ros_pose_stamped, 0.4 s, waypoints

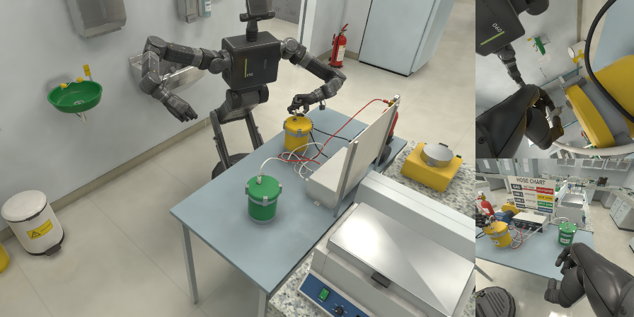R 399 -472 310, -18 49 -85, 94 34 0, 15, tips 18 26 107, 17 68 108, 6 44 75, -10 40 66, -21 39 59. L 443 30 210, 60 -75 -27, 79 61 4, 3, tips 19 -33 107, 19 -57 107, 6 -45 63, -10 -43 55, -22 -42 51. Base. Camera 1627 -799 1126, -70 31 -64, 40 91 0
right_pose: {position: {x: 0.3992, y: -0.4722, z: 0.3100}, orientation: {x: -0.552, y: -0.787, z: -0.156, w: 0.225}}
right_gripper: {position: 0.0152}
right_thumb: {thumb_x: 0.0175, thumb_y: 0.0259, thumb_z: 0.1067}
right_index: {index_x: 0.0172, index_y: 0.0685, index_z: 0.1082}
right_middle: {middle_x: 0.0064, middle_y: 0.0436, middle_z: 0.0748}
right_ring: {ring_x: -0.0098, ring_y: 0.0401, ring_z: 0.0662}
right_little: {little_x: -0.0213, little_y: 0.0390, little_z: 0.0594}
left_pose: {position: {x: 0.4431, y: 0.0304, z: 0.2101}, orientation: {x: 0.362, y: 0.712, z: -0.249, w: 0.548}}
left_gripper: {position: 0.0031}
left_thumb: {thumb_x: 0.0192, thumb_y: -0.0331, thumb_z: 0.1067}
left_index: {index_x: 0.0186, index_y: -0.0572, index_z: 0.1065}
left_middle: {middle_x: 0.0063, middle_y: -0.0453, middle_z: 0.0625}
left_ring: {ring_x: -0.0099, ring_y: -0.0433, ring_z: 0.0552}
left_little: {little_x: -0.0219, little_y: -0.0420, little_z: 0.0506}
base: {forward: 0.0000, left: 0.0000, turn_left: 0.000}

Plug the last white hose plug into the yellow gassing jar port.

right_pose: {position: {x: 0.3994, y: -0.4718, z: 0.3100}, orientation: {x: -0.550, y: -0.790, z: -0.155, w: 0.221}}
right_gripper: {position: 0.0153}
right_thumb: {thumb_x: 0.0174, thumb_y: 0.0261, thumb_z: 0.1066}
right_index: {index_x: 0.0172, index_y: 0.0684, index_z: 0.1082}
right_middle: {middle_x: 0.0064, middle_y: 0.0436, middle_z: 0.0747}
right_ring: {ring_x: -0.0098, ring_y: 0.0401, ring_z: 0.0660}
right_little: {little_x: -0.0207, little_y: 0.0391, little_z: 0.0591}
left_pose: {position: {x: 0.4432, y: 0.0302, z: 0.2101}, orientation: {x: 0.362, y: 0.712, z: -0.248, w: 0.549}}
left_gripper: {position: 0.0000}
left_thumb: {thumb_x: 0.0189, thumb_y: -0.0420, thumb_z: 0.1027}
left_index: {index_x: 0.0204, index_y: -0.0489, index_z: 0.1015}
left_middle: {middle_x: 0.0063, middle_y: -0.0456, middle_z: 0.0624}
left_ring: {ring_x: -0.0101, ring_y: -0.0426, ring_z: 0.0558}
left_little: {little_x: -0.0221, little_y: -0.0419, little_z: 0.0510}
base: {forward: 0.0000, left: 0.0001, turn_left: 0.000}
